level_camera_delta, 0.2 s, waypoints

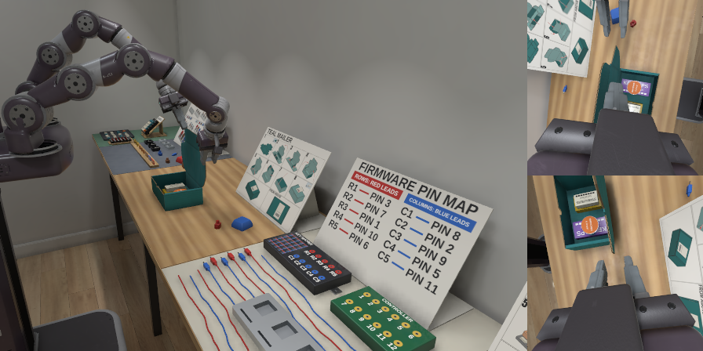R -190 394 1266, -23 86 45, 88 -1 47, 30. L -292 298 1375, 42 86 -31, -86 26 -44, 0. Base. Camera 1396, 0 34 94, 100 -1 0

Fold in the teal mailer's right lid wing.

R494510507500501500500 L500500500500500500501 B500500500
